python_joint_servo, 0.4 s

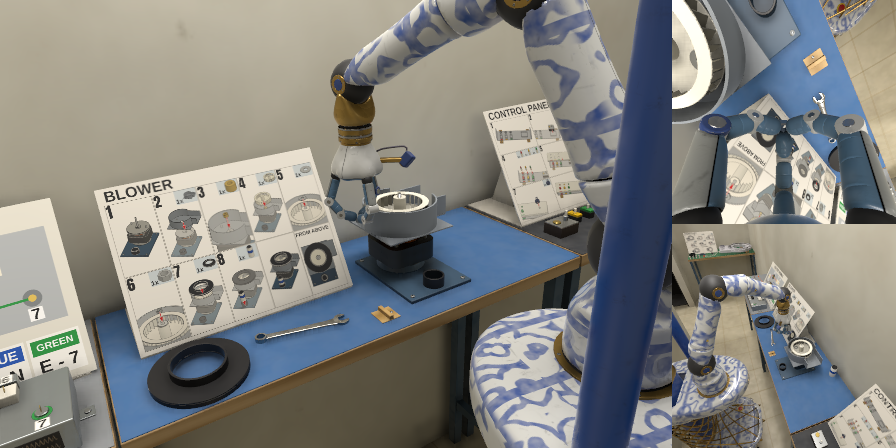R joints -32 20 -4 98 2 61 -99, 459 215 983, 0 1 -100, -58 82 1, 8, tips 0 -12 132, 10 6 132, -10 6 132. Torso joints 494. Base. Camera -359 518 1351, 88 -28 -39, -33 -94 -7
arm.servo_j([-0.552, 0.356, -0.077, 1.715, 0.037, 1.072, -1.723])
arm.gripper.move(0.008)
arm.move_thumb(0.000, -0.012, 0.132)
arm.move_index(0.010, 0.006, 0.132)
arm.move_middle(-0.010, 0.006, 0.132)
torso.move(0.494)
base.move(0.000, 0.000, 0.000)

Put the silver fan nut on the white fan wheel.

arm.servo_j([-0.368, 0.375, -0.093, 1.595, 0.044, 1.170, -2.297])
arm.gripper.move(0.000)
arm.move_thumb(0.000, -0.010, 0.129)
arm.move_index(0.005, 0.002, 0.128)
arm.move_middle(-0.006, 0.003, 0.128)
